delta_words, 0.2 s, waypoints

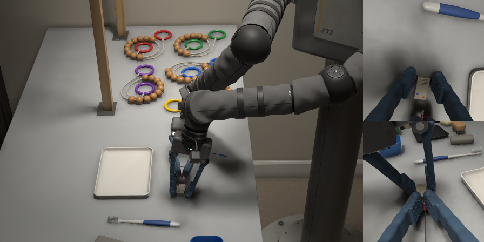R -27 1115 1234, -15 35 -93, -99 -2 15, 3. L -31 1126 1173, -22 96 -19, -97 -19 17, 25. Camera 1146, -2 61 80, 100 3 0

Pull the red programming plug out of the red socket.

R left 5 up 22 away 3 tipaway 1 ccw 1 tipleft 3 close 3 L up 2 open 6
